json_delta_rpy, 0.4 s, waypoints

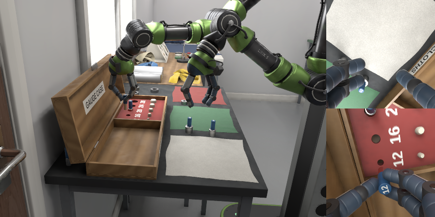R 690 119 116, -6 1 -100, -99 9 6, 3, tips 0 -9 144, 12 11 145, -12 9 146. L 429 260 164, 0 0 -100, 87 50 -1, 39, tips 0 29 146, 12 -28 147, -12 -28 147. Base. Camera 497 1101 464, 5 -93 -36, -100 -6 3

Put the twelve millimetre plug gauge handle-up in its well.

{"right": {"position": {"x": 0.0, "y": -0.2, "z": -9.0}, "grip": 0.00, "thumb": {"thumb_x": 0.0, "thumb_y": 9.0, "thumb_z": -4.0}, "index": {"index_x": 0.0, "index_y": -9.8, "index_z": -4.5}, "middle": {"middle_x": 0.0, "middle_y": -7.6, "middle_z": -3.4}}, "left": {"position": {"x": -0.1, "y": 0.1, "z": -8.7}, "thumb": {"thumb_x": 0.0, "thumb_y": 0.2, "thumb_z": 0.0}, "index": {"index_x": 0.0, "index_y": 0.1, "index_z": 0.1}, "middle": {"middle_x": 0.0, "middle_y": 0.1, "middle_z": 0.1}}, "base": {"forward": -0.1, "left": 0.2, "turn_left": 0.0}}
